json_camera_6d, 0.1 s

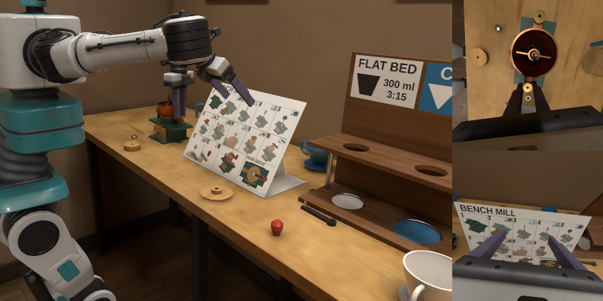R 35 -166 1148, 55 53 64, 60 29 -75, 114. L -183 -143 1456, -2 94 34, 54 -28 79, 25. Base. Camera 492, 3 -94 -34
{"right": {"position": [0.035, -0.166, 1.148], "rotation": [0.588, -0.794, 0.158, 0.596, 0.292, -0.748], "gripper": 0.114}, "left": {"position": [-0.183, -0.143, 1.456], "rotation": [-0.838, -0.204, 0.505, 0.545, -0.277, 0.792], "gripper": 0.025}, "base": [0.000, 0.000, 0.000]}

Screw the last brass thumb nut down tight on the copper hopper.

{"right": {"position": [0.035, -0.166, 1.148], "rotation": [0.588, -0.794, 0.158, 0.596, 0.292, -0.748], "gripper": 0.114}, "left": {"position": [-0.183, -0.143, 1.455], "rotation": [-0.500, -0.306, 0.810, 0.866, -0.152, 0.477], "gripper": 0.000}, "base": [0.000, 0.000, 0.000]}
